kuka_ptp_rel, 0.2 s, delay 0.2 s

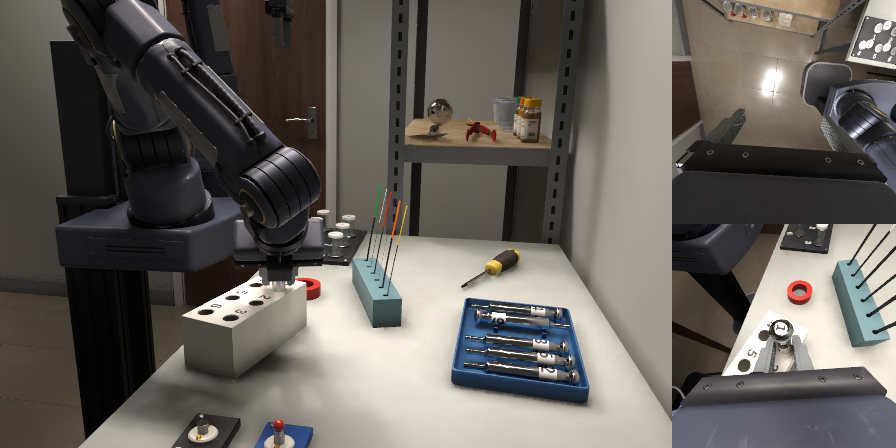R joints 66 40 27 83 -6 85 -141, 333 -421 93, -18 69 -70, 97 24 -1, 23. L joints 65 -22 7 79 -8 105 -62, 150 468 457, 0 0 -100, 0 -100 0, 110. Torso joints 564. Base. Camera 508 -1163 362, -12 96 -25, 99 13 0

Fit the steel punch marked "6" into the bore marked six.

R: PTP_REL {A1 -0.14, A2 -0.03, A3 0.22, A4 -3.23, A5 0.01, A6 3.24, A7 -0.66}
